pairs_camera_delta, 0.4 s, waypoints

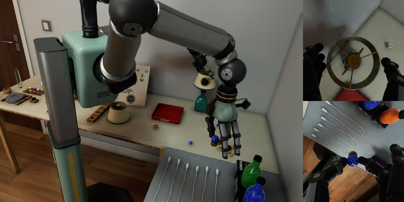R 215 121 738, -5 88 48, 37 46 -81, 20, tips 0 -21 144, 23 80 145, 0 17 146, -23 79 145. L 372 -188 1496, 51 66 56, 31 47 -83, 120, tips 0 69 145, 23 -68 147, 0 -68 147, -23 -68 147. Base. Camera 826, 5 -88 -48

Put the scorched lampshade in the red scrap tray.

R: position x=+0 y=+0 z=+0 grip=-14 thumb thumb_x=+0 thumb_y=+14 thumb_z=-5 index index_x=+0 index_y=+0 index_z=+0 middle middle_x=+0 middle_y=-22 middle_z=-9 ring ring_x=+0 ring_y=+0 ring_z=+0 | L: position x=-1 y=+12 z=+7 rotation rx=+0.0 ry=+0.7 rz=+0.3 grip=-14 thumb thumb_x=+0 thumb_y=-9 thumb_z=+0 index index_x=+0 index_y=+8 index_z=+0 middle middle_x=+0 middle_y=+8 middle_z=+0 ring ring_x=+0 ring_y=+8 ring_z=+0 | base forward=+0 left=+0 turn_left=+0.0
